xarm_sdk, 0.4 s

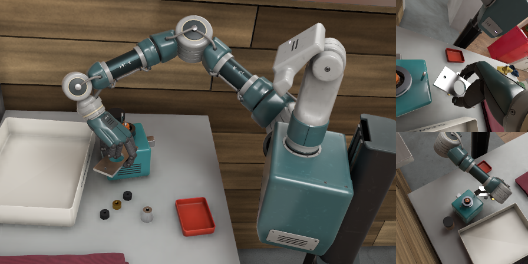R 492 -116 153, -2 0 -100, -97 23 2, 53, tips 15 10 124, 24 78 125, 6 78 125, -10 42 56, -22 42 51. Base. Camera 183 781 953, 9 -80 -59, -98 -19 11
arm.set_servo_cartesian([492.2, -116.0, 153.4, 179.0, -0.3, -103.3])
arm.set_gripper_position(465)
arm.move_thumb(15.4, 10.0, 124.5)
arm.move_index(23.5, 77.5, 125.3)
arm.move_middle(6.1, 77.7, 125.4)
arm.move_ring(-10.1, 41.9, 56.1)
arm.move_little(-21.8, 41.8, 50.7)
base.move(0.0, 0.0, 0.0)

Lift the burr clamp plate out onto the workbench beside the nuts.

arm.set_servo_cartesian([486.0, -84.0, 68.7, 179.0, -0.1, -112.6])
arm.set_gripper_position(337)
arm.move_thumb(16.1, 32.2, 121.5)
arm.move_index(22.6, 66.3, 123.4)
arm.move_middle(6.4, 67.4, 122.3)
arm.move_ring(-10.4, 41.7, 56.4)
arm.move_little(-21.3, 41.4, 51.4)
